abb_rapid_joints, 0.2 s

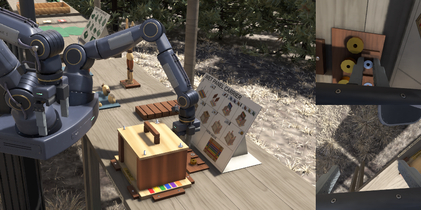R joints -15 -17 -28 115 -28 76 -7, 269 -372 1141, 0 0 -100, 0 100 0, 110. L joints 3 66 0 80 -34 38 -22, 546 185 800, 0 0 -100, 73 69 0, 16. Torso joints 592. Base. Camera 800 -1221 1629, -24 88 -41, 96 27 2
T_ROB_R: MoveAbsJ [-14.7,-16.6,-28.2,115.4,-28.2,76.4,-6.7], vmax, fine, tool0;
T_ROB_R: g_MoveTo 110.0;
T_ROB_L: MoveAbsJ [3.2,65.6,0.4,79.8,-34.1,38.5,-22.2], vmax, fine, tool0;
T_ROB_L: g_MoveTo 15.7;
Set_torso [591.7];
Set_base [0.0,0.0,0.0];

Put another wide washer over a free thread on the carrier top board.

T_ROB_R: MoveAbsJ [-14.7,-16.7,-28.2,115.4,-28.2,76.4,-6.7], vmax, fine, tool0;
T_ROB_L: MoveAbsJ [2.8,63.6,0.6,80.9,-33.8,39.5,-22.2], vmax, fine, tool0;
T_ROB_L: g_MoveTo 0.0;
Set_base [0.0,0.1,0.0];
